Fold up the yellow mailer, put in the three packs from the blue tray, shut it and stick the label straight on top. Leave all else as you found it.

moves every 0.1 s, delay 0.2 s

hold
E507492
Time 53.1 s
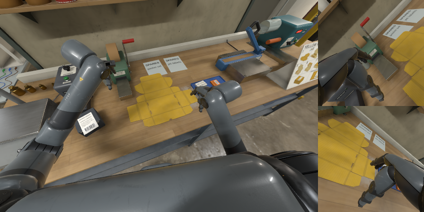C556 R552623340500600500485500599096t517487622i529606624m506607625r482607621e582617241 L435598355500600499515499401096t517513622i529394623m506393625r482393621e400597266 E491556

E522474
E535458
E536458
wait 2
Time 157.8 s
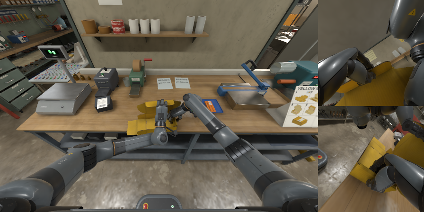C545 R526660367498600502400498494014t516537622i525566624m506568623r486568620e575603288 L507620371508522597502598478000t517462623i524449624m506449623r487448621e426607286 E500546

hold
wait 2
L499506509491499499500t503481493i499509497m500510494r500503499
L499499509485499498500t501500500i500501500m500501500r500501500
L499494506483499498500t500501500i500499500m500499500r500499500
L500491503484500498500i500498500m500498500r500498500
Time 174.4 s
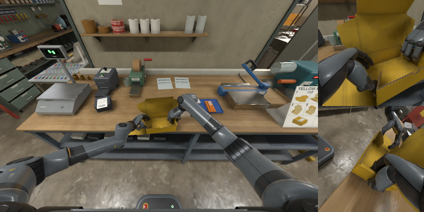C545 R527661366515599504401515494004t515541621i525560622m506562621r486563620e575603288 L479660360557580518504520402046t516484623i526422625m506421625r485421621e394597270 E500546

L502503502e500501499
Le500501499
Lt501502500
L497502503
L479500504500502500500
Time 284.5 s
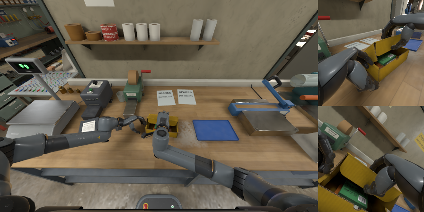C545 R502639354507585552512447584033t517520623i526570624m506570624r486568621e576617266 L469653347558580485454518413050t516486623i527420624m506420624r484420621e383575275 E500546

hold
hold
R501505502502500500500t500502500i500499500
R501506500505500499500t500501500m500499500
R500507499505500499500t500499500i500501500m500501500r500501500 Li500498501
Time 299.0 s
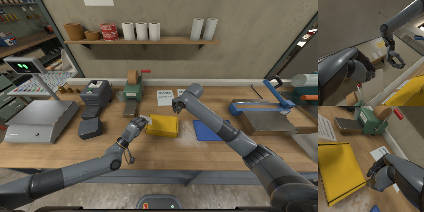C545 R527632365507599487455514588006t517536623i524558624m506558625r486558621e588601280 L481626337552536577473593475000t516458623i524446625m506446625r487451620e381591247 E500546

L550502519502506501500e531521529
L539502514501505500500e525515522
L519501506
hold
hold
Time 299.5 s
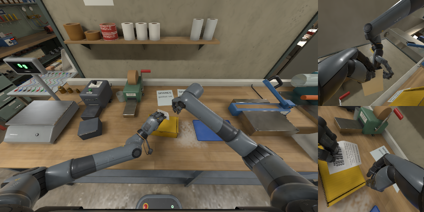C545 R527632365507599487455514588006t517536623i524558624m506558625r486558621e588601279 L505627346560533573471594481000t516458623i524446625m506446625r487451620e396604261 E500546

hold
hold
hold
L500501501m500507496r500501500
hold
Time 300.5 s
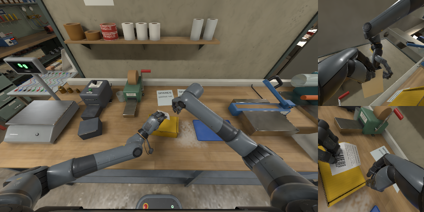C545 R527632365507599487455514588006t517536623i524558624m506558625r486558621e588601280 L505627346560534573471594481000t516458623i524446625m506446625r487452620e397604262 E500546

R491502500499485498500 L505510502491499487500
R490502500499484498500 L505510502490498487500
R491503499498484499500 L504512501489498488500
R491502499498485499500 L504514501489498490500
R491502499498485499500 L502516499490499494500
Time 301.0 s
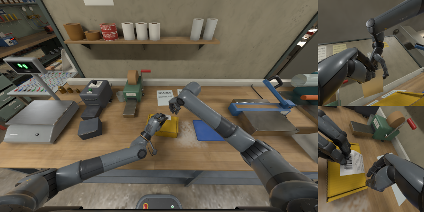C545 R524633365512598487436518574006t517536623i524558624m506558625r486558621e587599283 L507632347565532569491593466000t516458623i524446625m506446625r487452620e401608262 E500546

R491502499499485499500 L500518498491499498500
R491503499499485498500 L499517498492500501500e500501499
R491502499498485498500 L500514498493500502500e499499500
R491502499498485499500 L500511499494500501500
R492502499498486499500 L500510498494500501500
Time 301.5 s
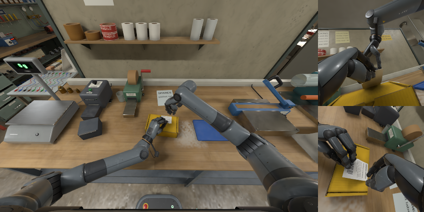C545 R519634365518598489419521555006t517536623i524558624m506558625r486558621e584596288 L508640346566538565498587451000t516458623i524446625m506446625r487452620e404611260 E500546

R495501499499491499500 L500506499496500501500
hold
hold
hold
hold
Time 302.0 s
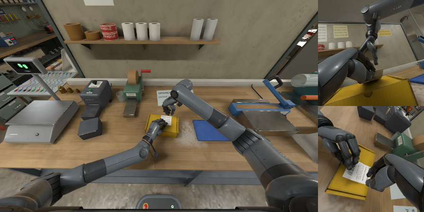C545 R516635364522597490411524538006t517536623i524558624m506558625r486558621e581594291 L508645346565544562496583444000t516458623i524446625m506446625r487452620e404611259 E500546

hold
L500500499
hold
hold
hold
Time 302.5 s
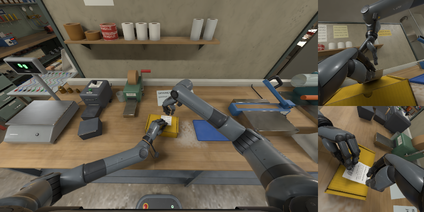C545 R516635364522597490411524538006t517536623i524558624m506558625r486558621e581594291 L508645345565544562496583444000t516458623i524446625m506446625r487452620e404611259 E500546

R492516500 L500499498
R486530501 L499499497
R488528500 L499500498
R495518500
R499513499
R501512499
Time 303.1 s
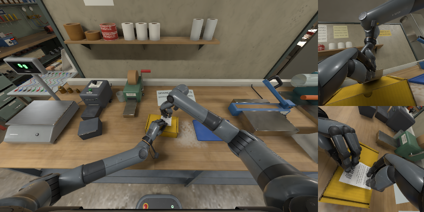C545 R512644364522597490411525538006t517536623i524558624m506558625r486558621e577596291 L508644345565544562496583444000t516458623i524446625m506446625r487452620e404611258 E500546

R501512499
R501513499m500501500
R502513499i500503502
R504511498i500506503m500505502
Ri501508503m500506503
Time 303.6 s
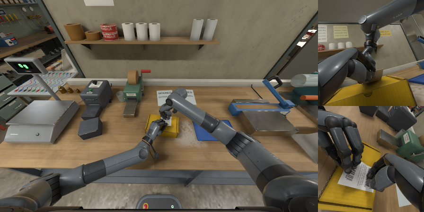C545 R511649365521597491410523538002t517535623i524554623m506554623r486558621e576598291 L508645345565544562496583444000t516458623i524446625m506446625r487452620e404612259 E500546

Ri501510503m500507503 Lt503488496r500501500
Ri501510503m500507503
Ri501511504m500508504
Ri501512504
Ri501513504m500508504
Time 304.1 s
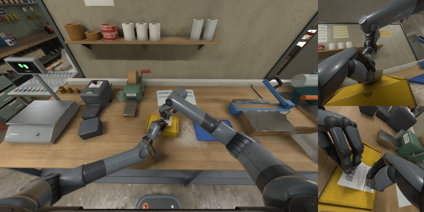C545 R511649365521597492410523538002t517535623i524553623m506555623r486558621e576598291 L508644345565544562496583444000t516459623i524446625m506446625r487453620e404612259 E500546

Ri501514504m500508504 Lt503491497i500506498m500505498
Ri501514504m500509504 L501499502t501497499i500502499m500502499
Ri501515504 L501498503t500501500i500499500m500499500r500499500
Ri501516504m500509504 L500498501i500499500m500499500r500498500
Rm500509504 L499498499t500502500i500498500m500498500r500497500
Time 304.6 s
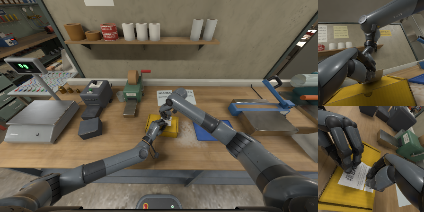C545 R511649365521597492410523538003t517535623i524554623m506556624r486558621e576598291 L508644345565544562496583444000t516459623i524446625m506446625r487453620e404612260 E500546

Ri501517504 L497499497t501502500i500497500m500497500r500497500
Rm500509504 L495499494t501504500i501494500m500494500r499493500
Ri502518504 L493498490t502506499i501493500m500493500r499492500
Ri502518504m500510504 L493497487t504505499r499491500
Ri502519504m500510505 L492497483t506502498r499491501
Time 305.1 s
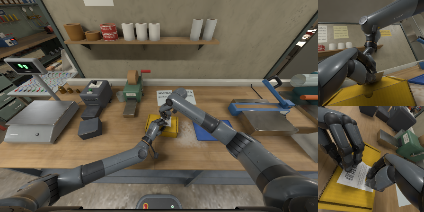C545 R511648365521597492410523538004t517535623i524555624m506557624r486558621e576598291 L507644345565544562496583444005t515465624i524444624m506443625r487450620e403611258 E500546

R505513500m500508504 L490497480t507500498
Ri502519504 L489496477t508497498
L489496477
L492498485t505496499
Lt499498501
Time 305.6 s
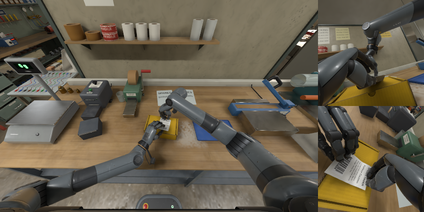C545 R511648365521597491410522538006t517535623i524558625m506558625r486558621e576598291 L502642337565544562496583445020t516473623i525437625m506437625r486437621e398609253 E500546

Lt497499501
Rm500506502 Lt497499501
hold
Rm500505502
Ri501516502 L500502504
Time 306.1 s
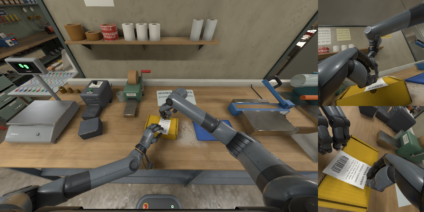C545 R511648365521597492410522538007t517535623i525559625m506559626r486558621e576598292 L500641333565544562496583445016t518470623i525437625m506437625r486437621e395608251 E500546

L500503506
L500502506
Rm500504502
Ri501515503
hold
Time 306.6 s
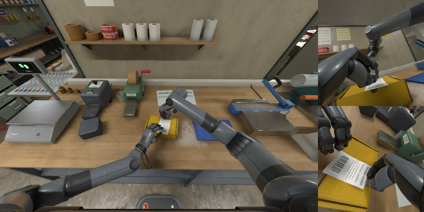C545 R511648365521597492410522538007t517535623i525559624m506559625r486558621e576598292 L500642333565544562496583445015t517469623i525437625m506437625r486437621e395608251 E500546

Rm500504502 L501502503t500501500i500499500m500499499r500499500
Ri501515504 L503503499t500507500i501493500m500493499r499493500
L507505493t500508500i501492500m500492500r499492500
Rm500503502 L509509493
L510513497e508506503
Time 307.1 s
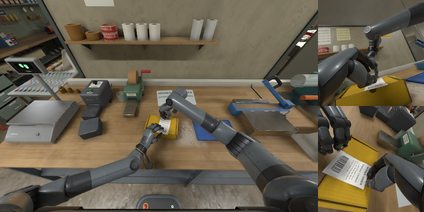C545 R511648365521597492410522538007t517535623i525559624m506559625r486558621e576598292 L501642332565544562496583445022t517472623i525434624m506434624r486433621e396608251 E500546

Ri501515503 L510517501
Rm500502501 L509518503
L508516504
Rm500502501 L506512507
L504509509
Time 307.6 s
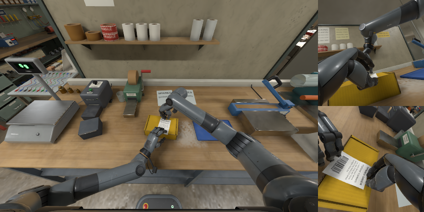C545 R511648365521597492410522538007t517535623i524558625m506559625r486558621e576598292 L506649330565544562496583445031t517477623i526429625m506429625r485429621e400612251 E500546

L503506510
L502503509
Rm500501500
L501501503
hold
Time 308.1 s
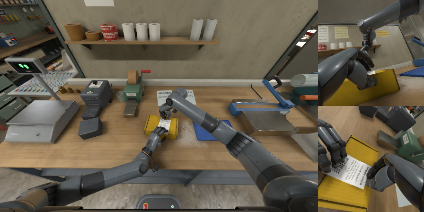C545 R511648365521597492410522538007t517535623i524558625m506559625r486558621e576598292 L508652333565544562496583445031t517477623i526429625m506429625r485429621e404614254 E500546

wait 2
Ri501515502m500500501
Rm500499500
L501502502
hold
Ri501515504
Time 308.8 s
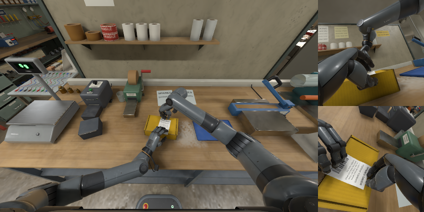C545 R511648365521597491410522538006t517535623i525558624m506558625r486558621e576598292 L508652333565544562496583445031t517477623i526429625m506429625r485429621e404614254 E500546

Rm500501501
hold
L500500504
hold
L501500505
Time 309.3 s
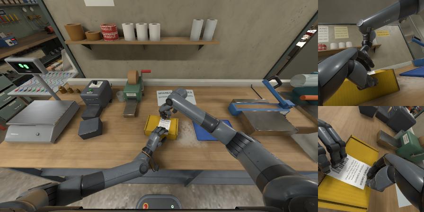C545 R511648365521597491410522538006t517535623i525558624m506558625r486558621e576598292 L508652333565544562496583445031t517477623i526429625m506429625r485429621e404614253 E500546

Rm500502500
L501500505
hold
hold
L501501503
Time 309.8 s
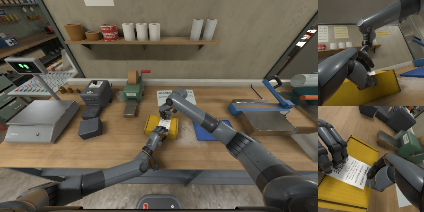C545 R511648365521597491410522538007t517535623i525558624m506559625r486558621e576598292 L508652334565544562496583445031t517477623i526429625m506429625r485429621e404614254 E500546

Ri501515504
L501501504
Rm500499500 L501502505
hold
L501501504
Ri501516503 L501501504
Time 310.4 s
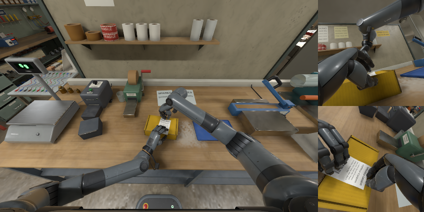C545 R511648366521597491410522538007t517535623i524557625m506559625r486558621e576598292 L508651335565544562496583445031t517477623i526429625m506429625r485429621e405614254 E500546

Ri501517503 L501501505
L501502505
hold
R501502503500500500500
hold
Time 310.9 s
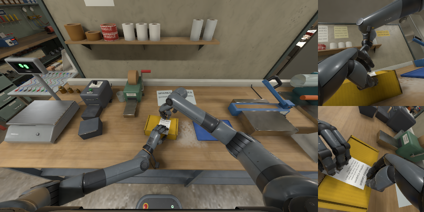C545 R511648366520597491410522538006t517535623i524557625m506558624r486558621e576598292 L509651336565544562496583445031t517477623i526429625m506429625r485429621e405614255 E500546

L500501502t499500501
R500505500i501510501
Ri501508501
Ri501507501
Ri501506501
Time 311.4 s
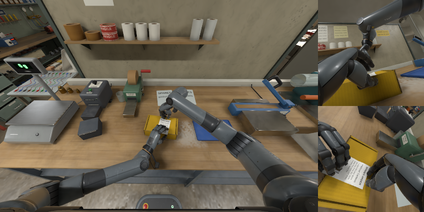C545 R511647366520598492410522538009t517535623i525564626m506558624r486558621e576598291 L508651336565544562496583444032t517477624i526429625m506429625r485429621e405614254 E500546

R500509500i500505500 L499498501
R501513500i500504500 L499496501t500500499
Ri500504501 L499495501t500500499
R503511499i500505502 L500495501
Ri500505502 L500495501
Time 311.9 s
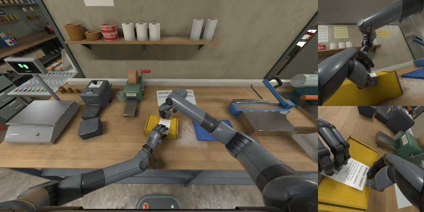C545 R510648366519598492410521538008t517535623i525561625m506558624r486558621e576598291 L508650336565544562496583444032t517478624i526429625m506429625r485429621e404613254 E500546

L501495502
L501495502
Ri500506502 L500495503
L500495503
L500496503
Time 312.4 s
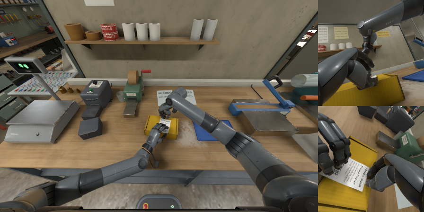C545 R510648366519598492410521538007t517535623i525559624m506558624r486558621e576598291 L508647336565544562496583444032t517478623i526429625m506429625r485429621e403613253 E500546

Ri500506502 L501498503
hold
hold
Ri500505502
hold
